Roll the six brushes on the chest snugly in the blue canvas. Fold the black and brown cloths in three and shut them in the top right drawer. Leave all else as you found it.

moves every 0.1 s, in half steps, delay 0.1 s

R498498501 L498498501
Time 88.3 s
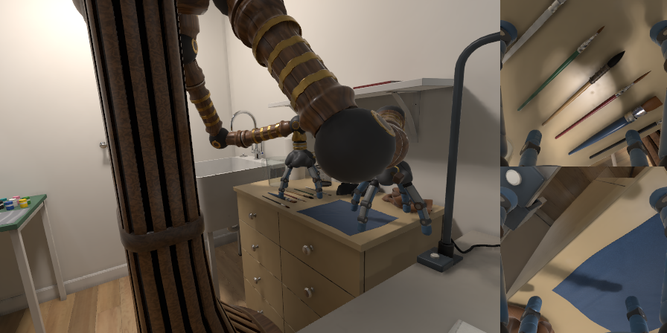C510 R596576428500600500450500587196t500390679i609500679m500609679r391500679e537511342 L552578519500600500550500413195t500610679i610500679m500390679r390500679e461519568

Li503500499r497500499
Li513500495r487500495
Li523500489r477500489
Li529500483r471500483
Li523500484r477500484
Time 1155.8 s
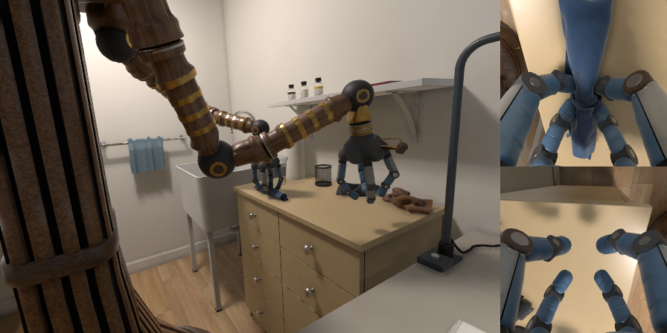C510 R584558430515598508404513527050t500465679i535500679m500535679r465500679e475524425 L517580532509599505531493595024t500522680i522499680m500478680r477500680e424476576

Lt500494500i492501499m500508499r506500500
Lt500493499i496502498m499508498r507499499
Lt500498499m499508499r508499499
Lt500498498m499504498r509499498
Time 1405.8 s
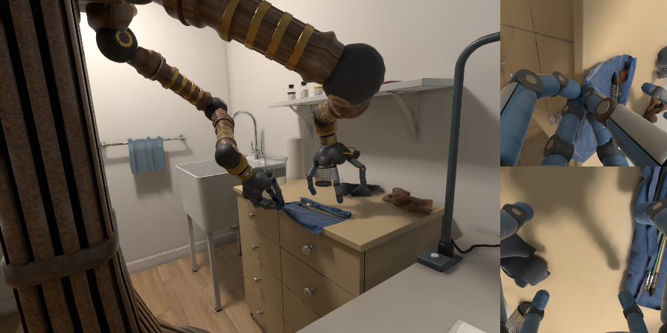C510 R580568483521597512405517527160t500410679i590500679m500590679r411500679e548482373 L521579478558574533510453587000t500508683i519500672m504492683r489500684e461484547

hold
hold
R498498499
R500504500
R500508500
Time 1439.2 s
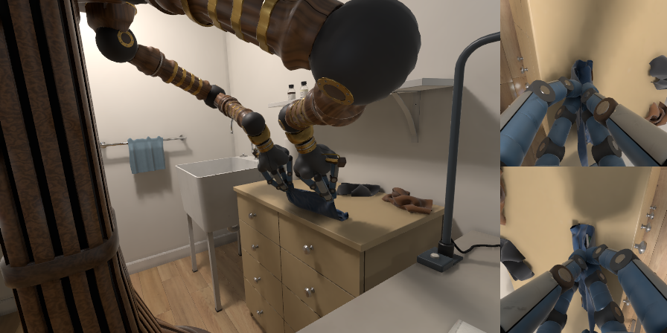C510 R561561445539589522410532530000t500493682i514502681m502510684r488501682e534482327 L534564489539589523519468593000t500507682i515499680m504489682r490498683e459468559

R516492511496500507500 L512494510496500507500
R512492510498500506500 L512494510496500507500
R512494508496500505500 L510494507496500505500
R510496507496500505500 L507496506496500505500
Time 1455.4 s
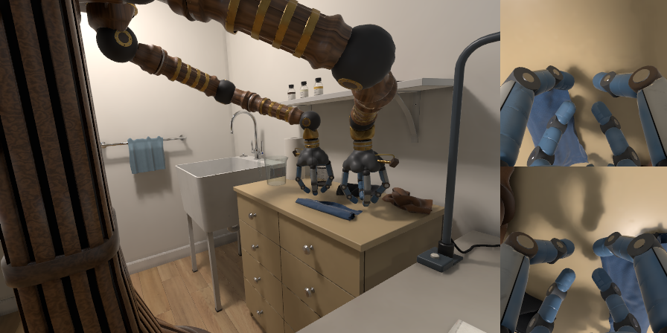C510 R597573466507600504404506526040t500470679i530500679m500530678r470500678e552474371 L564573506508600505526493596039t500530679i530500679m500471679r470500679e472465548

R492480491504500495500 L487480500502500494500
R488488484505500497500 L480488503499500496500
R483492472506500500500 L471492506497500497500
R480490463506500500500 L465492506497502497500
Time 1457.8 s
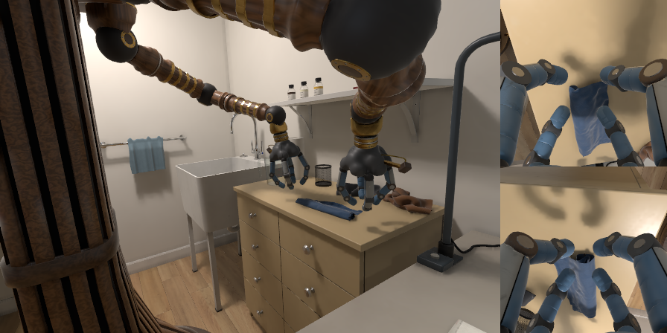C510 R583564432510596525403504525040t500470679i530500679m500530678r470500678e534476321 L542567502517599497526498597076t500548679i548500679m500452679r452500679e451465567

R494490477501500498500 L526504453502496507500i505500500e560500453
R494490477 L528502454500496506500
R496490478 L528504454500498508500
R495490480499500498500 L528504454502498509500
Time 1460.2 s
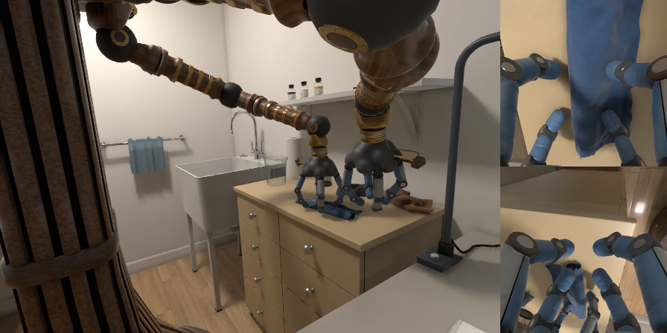C510 R582559418513596524403507525040t500470679i530500679m500530678r470500678e527472309 L560580474500600500520500598082t500550679i550500679m500449679r449500679e480471531

L498502499
hold
hold
Lt500496500i497500500m500503500r502500500
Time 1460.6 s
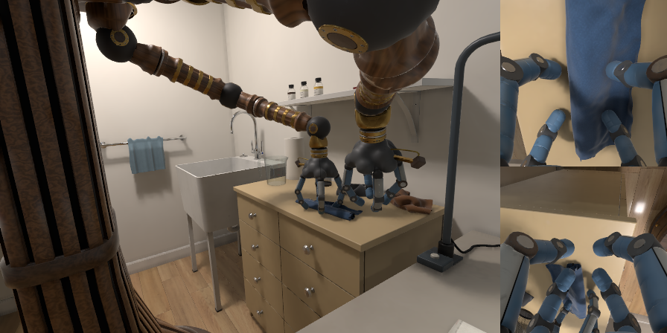C510 R582559418513596524403507525040t500470679i530500679m500530678r470500678e527472309 L560581474500600500520500598082t500550679i550500679m500449679r449500679e480472530

Lt500491500i491500500m500509500r508500500
Lt500487500i488500500m500512500r512500500
Lt500487500i488500500m500513500r512500500
Lt500487500i487500500m500513500r512500500
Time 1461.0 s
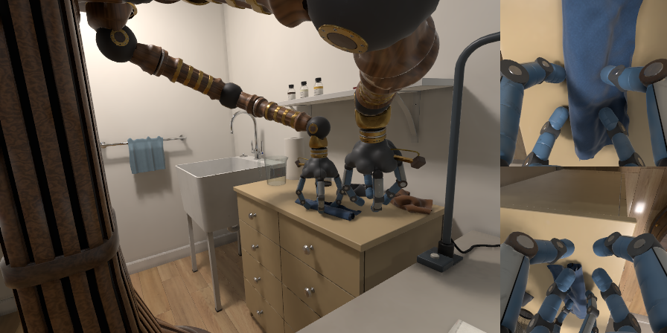C510 R582559418513596524403507525040t500470679i530500679m500530678r470500678e527472309 L560581474500600500520500598055t500536679i538500679m500462679r461500679e480472530

Lt500487500i487500500m500513500r512500500
Lt500494500i487500500m500513500r512500500
Lt500498499i492501499m500507499r507500500
Li500501499m500505499r506500500
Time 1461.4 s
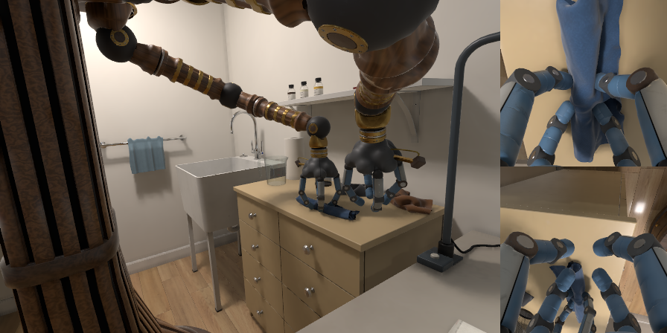C510 R582559418513596524403507525040t500470679i530500679m500530678r470500678e527472309 L560580474500600500520500598036t500529679i528499680m501474679r471500680e480472530

L498500501t500495498i495501497m500504498r503500498
Lt500493498i493501497m499506497r505500497
hold
Lt500496499m499505498
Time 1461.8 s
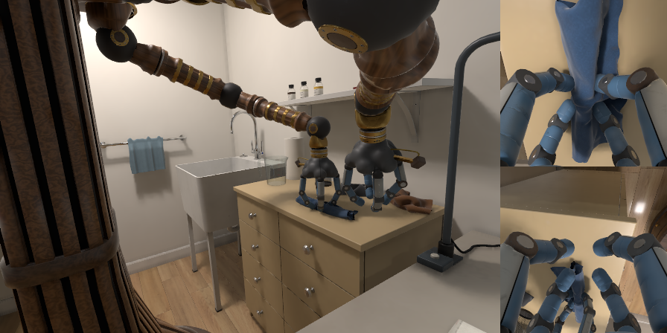C510 R582559418513596524403507525040t500470679i530500679m500530678r470500678e527472309 L560580474500600500520500598030t500526678i526498678m501476678r474501678e480472531

hold
hold
hold
hold
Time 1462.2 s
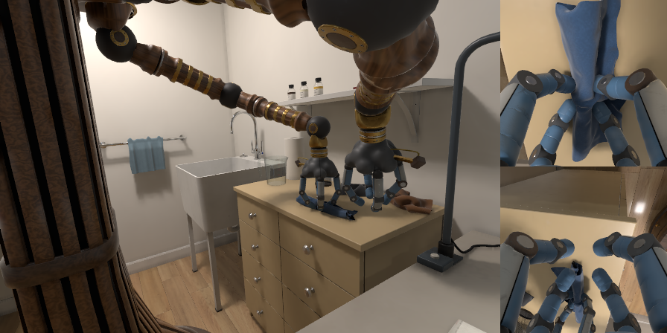C510 R582559418513596524403507525040t500470679i530500679m500530678r470500678e527472309 L560580474500600500520500598029t500525678i525498678m501476678r474501678e480472530

hold
hold
hold
hold
hold
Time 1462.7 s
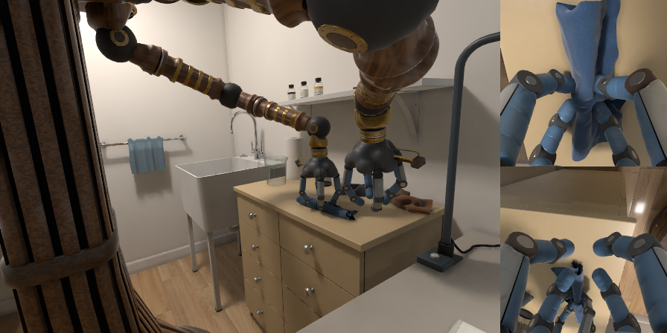C510 R582559418513596524403507525040t500470679i530500679m500530678r470500678e527472309 L560580474500600500520500598029t500525678i525498678m501476678r474501678e480472530

hold
hold
hold
hold
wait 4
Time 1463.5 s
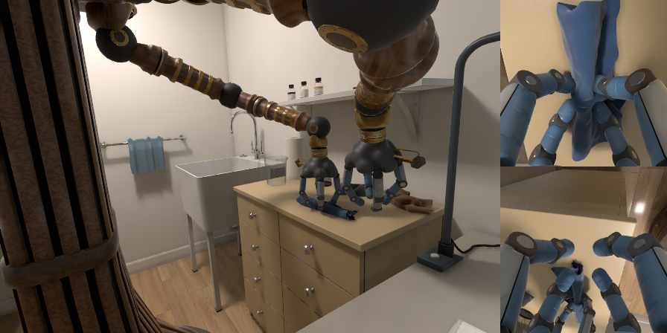C510 R582559418513596524403507525040t500470679i530500679m500530678r470500678e527472309 L560580474500600500520500598029t500525678i525498678m501476678r474501678e480472530

hold
hold
hold
hold
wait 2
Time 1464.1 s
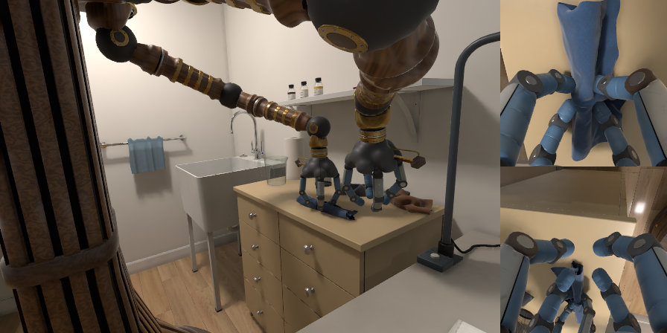C510 R582559418513596524403507525040t500470679i530500679m500530678r470500678e527472309 L560580474500600500520500598029t500525678i525498678m501476678r474501678e480472530

hold
hold
hold
hold
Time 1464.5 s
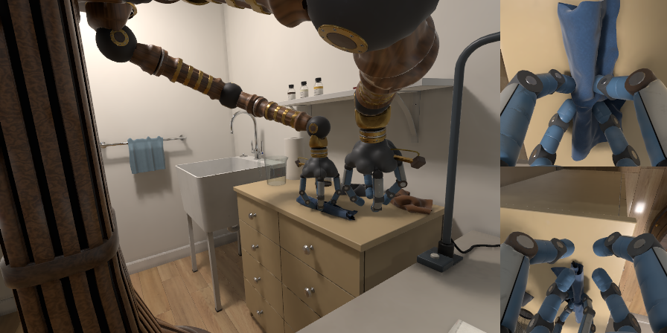C510 R582559418513596524403507525040t500470679i530500679m500530678r470500678e527472309 L560580474500600500520500598029t500525678i525498678m501476678r474501678e480472530

hold
hold
hold
L498496499
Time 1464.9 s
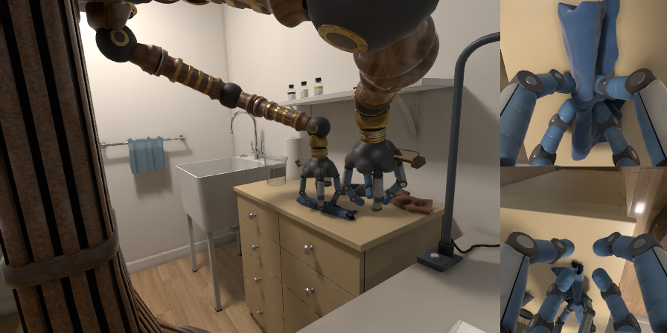C510 R582559418513596524403507525040t500470679i530500679m500530678r470500678e527472309 L560580474500600500520500598029t500525678i525498678m501476678r474501678e480472530

L498490501
L498484501
L498480501
L498478501
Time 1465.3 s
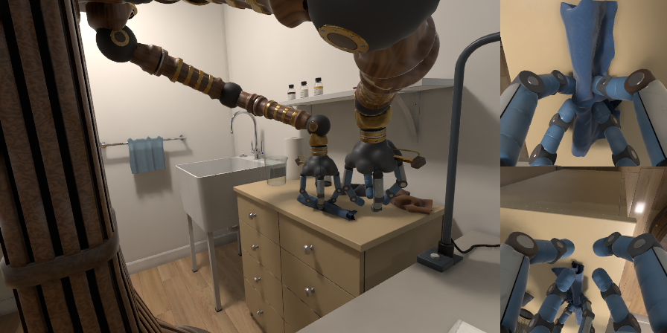C510 R582559418513596524403507525040t500470679i530500679m500530678r470500678e527472309 L561577474501600500520500598026t500523678i522500677m501477678r475501678e480471532

L498476501
L498474501
L498472501
L496470501499500502500
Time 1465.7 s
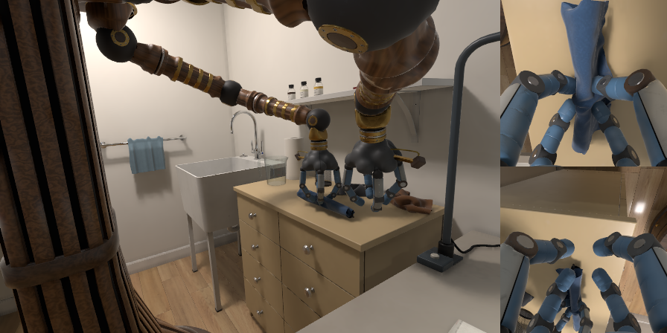C510 R582559418513596524403507525040t500470679i530500679m500530678r470500678e527472309 L561572474501600500520500598026t500523678i522500677m501477678r475501678e480468534

L493468504499500504500
L485464508499502504500e500480513
L480462513497502503500e498478520
L473464519497502503500
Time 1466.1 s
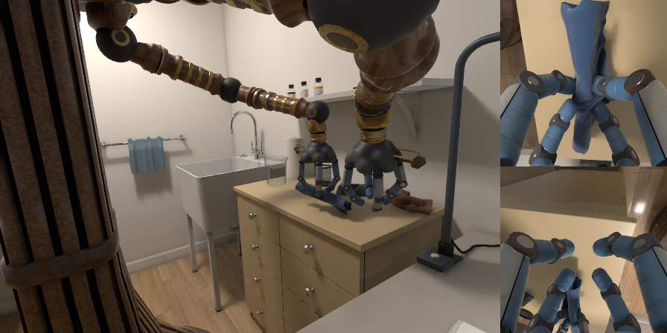C510 R582559418513596524403507525040t500470679i530500679m500530678r470500678e527472309 L557564476498600499521502598026t500523678i522500677m501477678r475501678e480464538

L470468523497502503500
L470478523499502504500
L469488520498502506500
L467496520
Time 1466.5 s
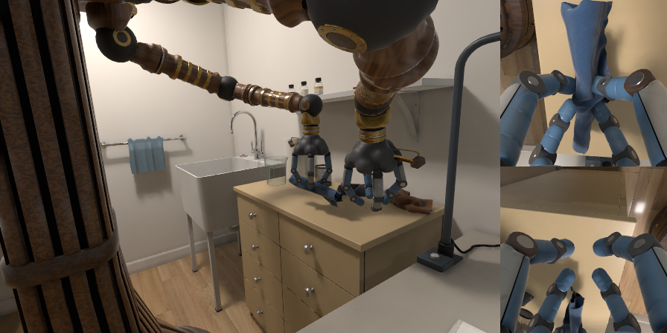C510 R582559418513596524403507525040t500470679i530500679m500530678r470500678e527472309 L551560481495600497523504597026t500523678i522500677m501477678r475501678e476462545

L467498521
L465498521497502503500
L464498523e481500523
L464498525499500504500e481496523
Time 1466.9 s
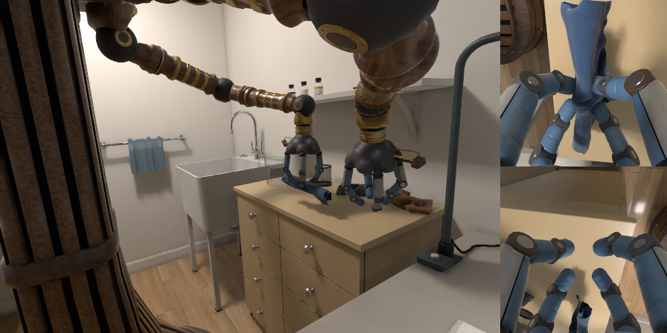C510 R582559418513596524403507525040t500470679i530500679m500530678r470500678e527472309 L544560485494600496523505597026t500523678i522500677m501477678r475501678e470463551

L463498527e478498525
L461498526499500504500e476500526
L459500526497502503500
L459500526
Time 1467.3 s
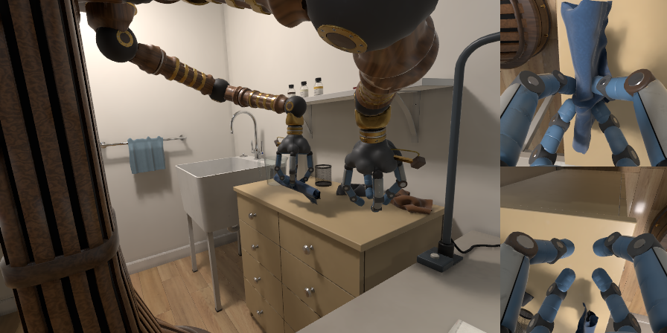C510 R582559418513596524403507525040t500470679i530500679m500530678r470500678e527472309 L536561491492600495524507597026t500523678i522500677m501477678r475501678e464463558

L459498527499500502500
L459498527499500504500
L459498527
L457498527499502504500
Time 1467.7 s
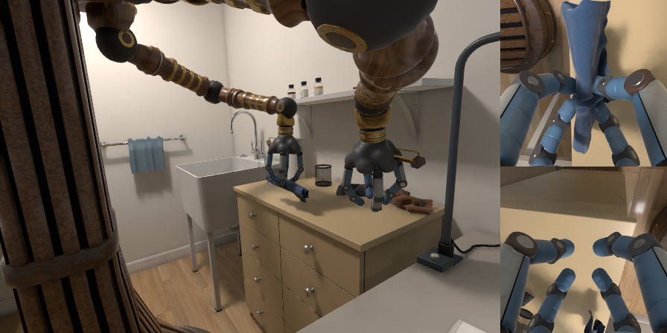C510 R582559418513596524403507525040t500470679i530500679m500530678r470500678e527472309 L527560497491599494524508597026t500523678i522500677m501477678r475501678e456463564

L457498527e472494523
L457500527499500504500e472494523
L459498527e470496523
L459498527497500503500e469498522
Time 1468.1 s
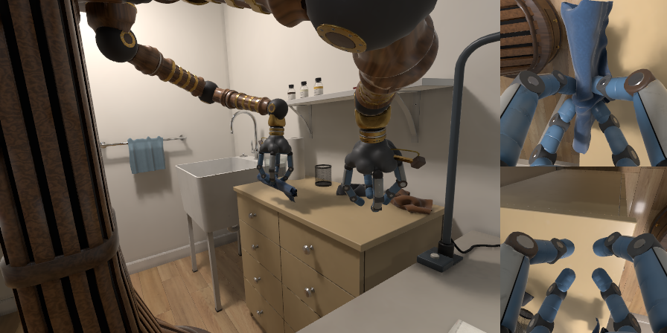C510 R582559418513596524403507525040t500470679i530500679m500530678r470500678e527472309 L519560502489599494524509597026t500523678i522500677m501477678r475501678e449462570

L459498526497502503500
L459500526
L459498526499500502500
L460498524499500504500
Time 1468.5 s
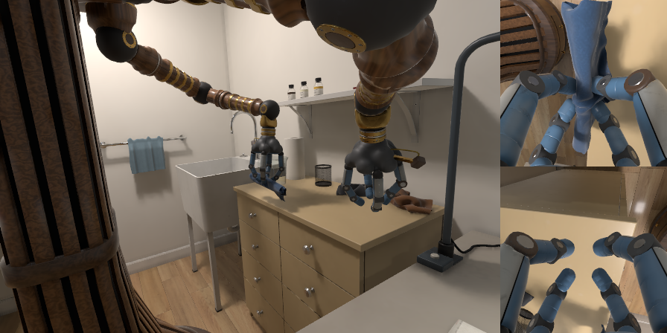C510 R582559418513596524403507525040t500470679i530500679m500530678r470500678e527472309 L510560507487599492525511596026t500523678i522500677m501477678r475501678e441462575

L460498522499502504500
L462500522499502504500
L462502522499500504500
L461506520497500503500
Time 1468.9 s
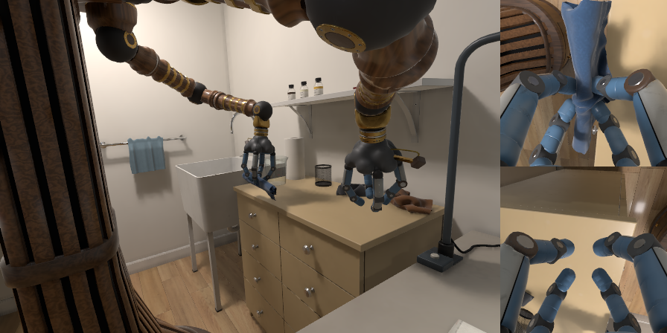C510 R582559418513596524403507525040t500470679i530500679m500530678r470500678e527472309 L502561512485598491525512596026t500523678i522500677m501477678r475501678e433461579

L459512519496500505500e474500511
L461518518498500506500
L466520517499500504500
L471524512497500503500
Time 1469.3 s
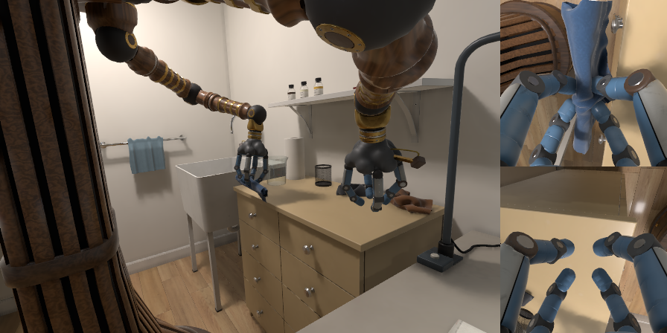C510 R582559418513596524403507525040t500470679i530500679m500530678r470500678e527472309 L494564516482598490525515596026t500523678i522500677m501477678r475501678e427462581

L478522512497500503500
L485522510499500504500
L490520507499500504500
L492518506
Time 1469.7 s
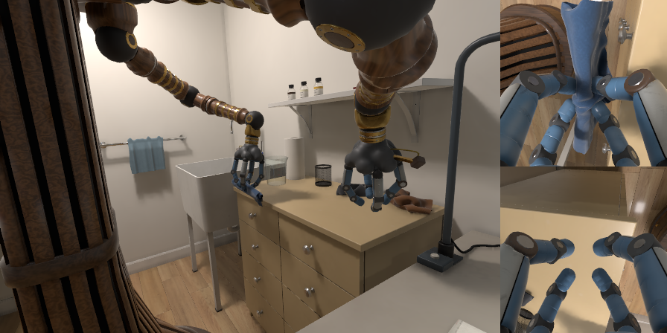C510 R582559418513596524403507525040t500470679i530500679m500530678r470500678e527472309 L491570518479597488524517595026t500523678i522500677m501477678r475501678e425465581

L494518505
L496518505500500500500
L497516503
L497514503
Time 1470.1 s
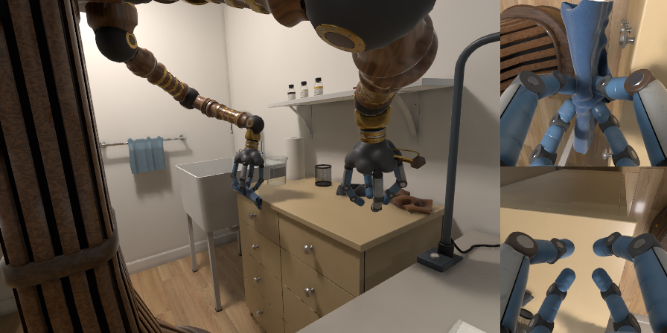C510 R582559418513596524403507525040t500470679i530500679m500530678r470500678e527472309 L490574519478597488524518595026t500523678i522500677m501477678r475501678e424467580

L498512501500500500500
hold
hold
hold
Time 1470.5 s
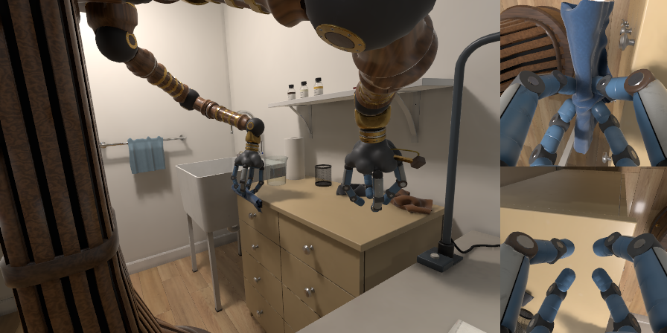C510 R582559418513596524403507525040t500470679i530500679m500530678r470500678e527472309 L490575519478597488524518595026t500523678i522500677m501477678r475501678e424468580

hold
hold
L498500499
hold
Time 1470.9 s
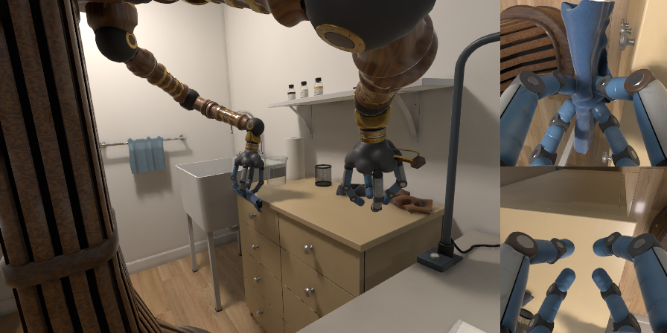C510 R582559418513596524403507525040t500470679i530500679m500530678r470500678e527472309 L490575519478597488524518595026t500523678i522500677m501477678r475501678e424468580

hold
hold
hold
hold
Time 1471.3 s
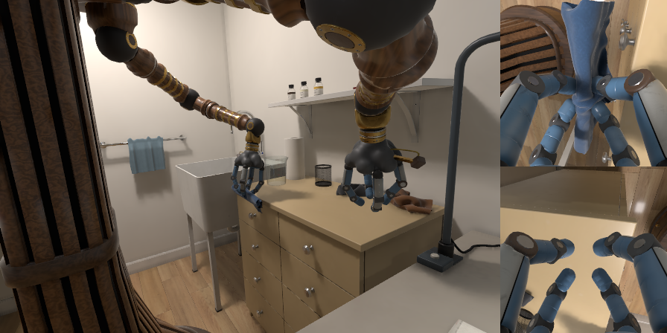C510 R582559418513596524403507525040t500470679i530500679m500530678r470500678e527472309 L490576519478597488524518595026t500523678i522500677m501477678r475501678e424468580

hold
L500500500
L501502502
L503502503
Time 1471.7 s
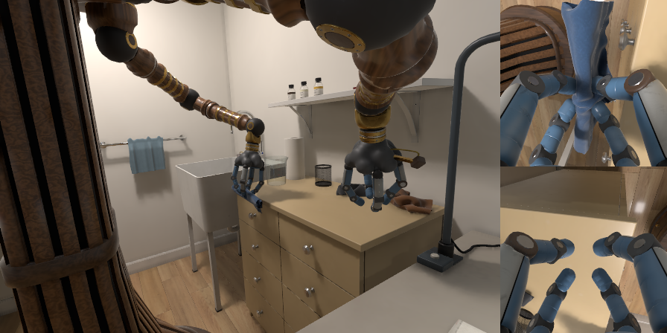C510 R582559418513596524403507525040t500470679i530500679m500530678r470500678e527472309 L491576519478597488524518595026t500523678i522500677m501477678r475501678e425468580

L503504503
L505504504
L505506506
L507504506
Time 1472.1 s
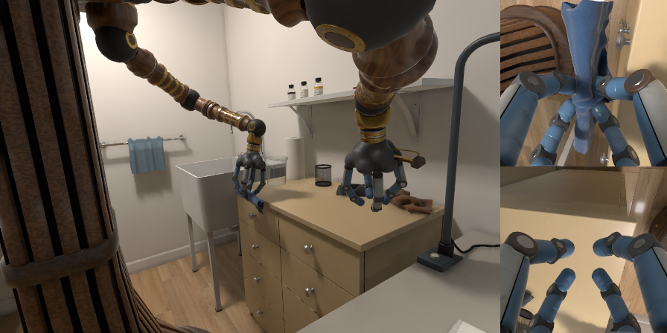C510 R582559418513596524403507525040t500470679i530500679m500530678r470500678e527472309 L492577520478597488524518595026t500523678i522500677m501477678r475501678e426469579

L508502507
L510500507e514498496
L512500510e513496498
L514500510501500498500e511496497
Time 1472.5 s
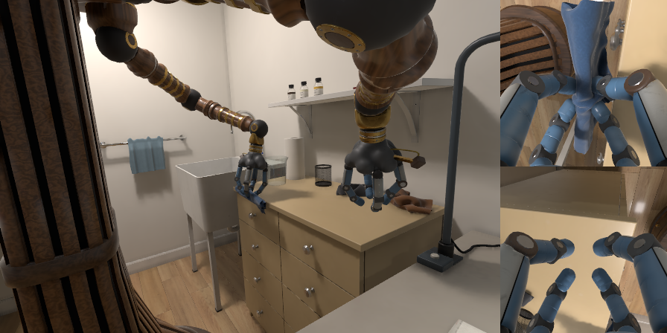C510 R582559418513596524403507525040t500470679i530500679m500530678r470500678e527472309 L495578521478597488524518595026t500523678i522500677m501477678r475501678e427468579

L514500508501500496500
L514498508
L514498510501500496500
L516498511504500495500
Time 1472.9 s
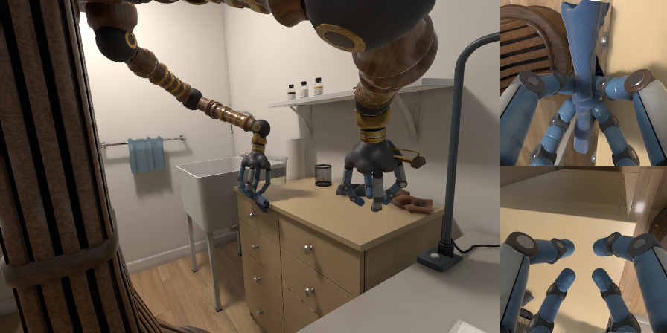C510 R582559418513596524403507525040t500470679i530500679m500530678r470500678e527472309 L499578524480597489524516596026t500523678i522500677m501477678r475501678e429468578

L516498511504500495500
L514498508504500495500
L514498510504500493500
L514498510504500493500
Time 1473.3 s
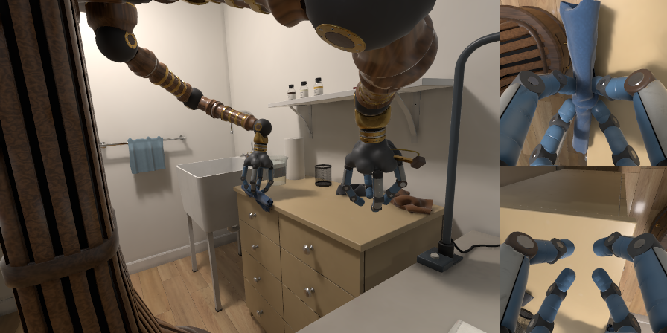C510 R582559418513596524403507525040t500470679i530500679m500530678r470500678e527472309 L502578525484598491525513596026t500523678i522500677m501477678r475501678e430467578

L514498510502500492500i499500500
L514498508503500490500
L514500510505500491500
L512500510507500492500
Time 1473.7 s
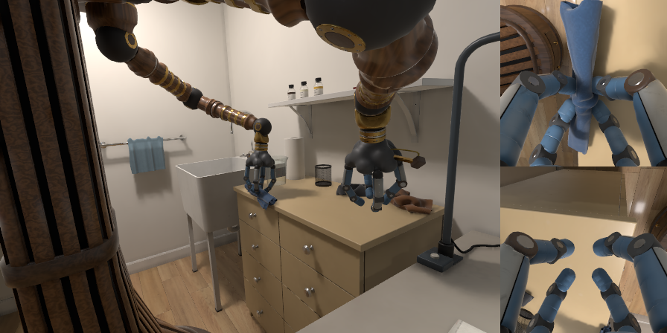C510 R582559418513596524403507525040t500470679i530500679m500530678r470500678e527472309 L507578528490599495526508596026t500523678i522500677m501477678r475501678e429467578

L512498508505500489500
L514498508506500485500
L514498510508500486500e499494504
L514500510508500486500
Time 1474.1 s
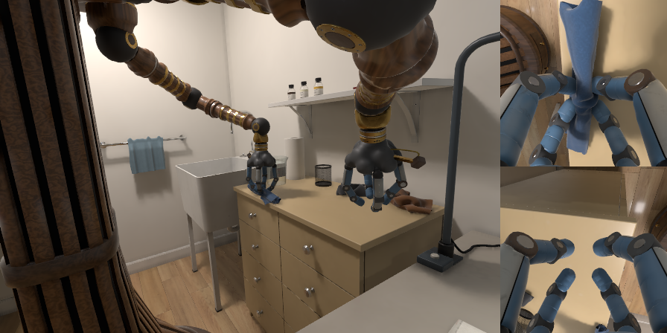C510 R582559418513596524403507525040t500470679i530500679m500530678r470500678e527472309 L510578530498600499526501597026t500523678i522500677m501477678r475501678e428466579

L514500510509500484500
L512500510509500484500
L512500508509500484500
L510500507509500484500
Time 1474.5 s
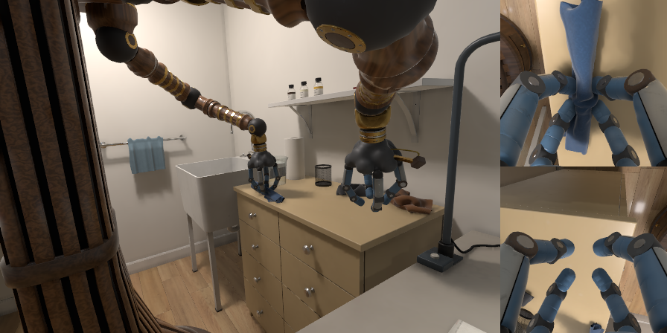C510 R582559418513596524403507525040t500470679i530500679m500530678r470500678e527472309 L514578532511599507526491596026t500523678i522499677m501478678r475501677e426467580

L510500507509500484500
L508500507508500486500
L507500506508500486500
L505500506506500487500
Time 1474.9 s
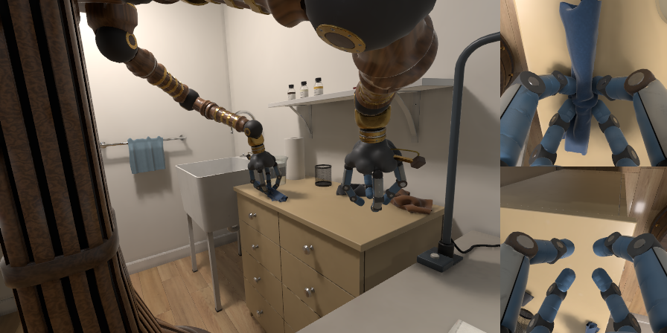C510 R582559418513596524403507525040t500470679i530500679m500530678r470500678e527472309 L517578534521597512525483595026t500523678i522499677m501478678r475501677e423468580

L505500504506500487500
L503500503505500489500
L504500501505500489500
L503500503505500491500
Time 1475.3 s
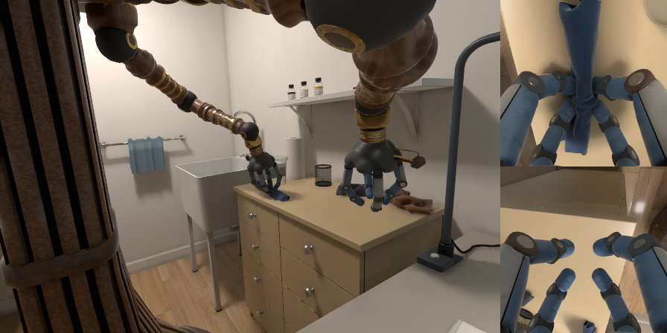C510 R582559418513596524403507525040t500470679i530500679m500530678r470500678e527472309 L519578535529594516523477595026t500523678i522499677m501478678r475501677e421471580

L501500502504500493500
L499500502504500495500
L498500499504500495500
hold
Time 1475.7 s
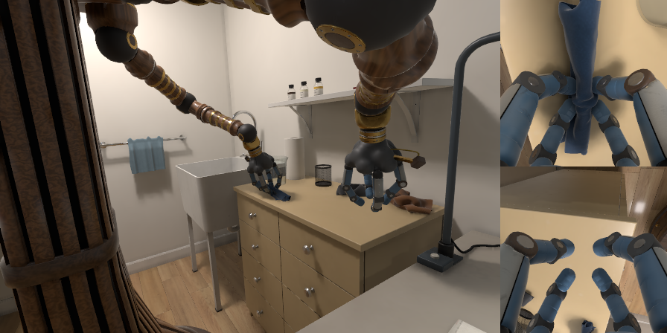C510 R582559418513596524403507525040t500470679i530500679m500530678r470500678e527472309 L519579535532593519522473594026t500523678i522499677m501478678r475501677e419472580

hold
hold
L499500502
hold
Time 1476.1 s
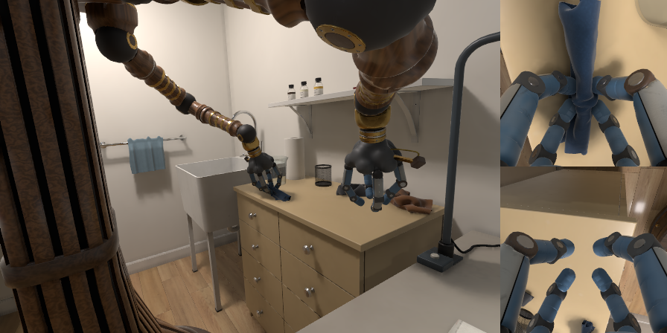C510 R582559418513596524403507525040t500470679i530500679m500530678r470500678e527472309 L519579535533593519522473594026t500523678i522499677m501478678r475501677e419472579

hold
hold
hold
L498498499498500501500
